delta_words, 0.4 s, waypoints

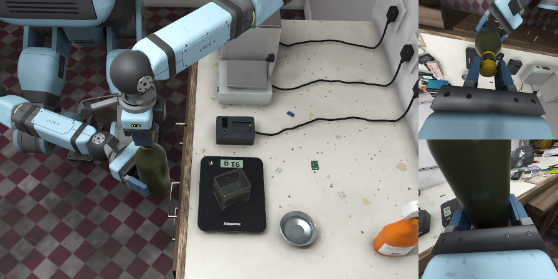R -131 859 511, 82 -6 -56, -56 0 -83, 70. L -132 681 511, 0 100 0, 3 0 100, 31. Camera 1670, 0 81 59, 100 0 0

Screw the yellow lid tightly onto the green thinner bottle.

R right 0 close 6 L left 1 down 10 away 1 close 4
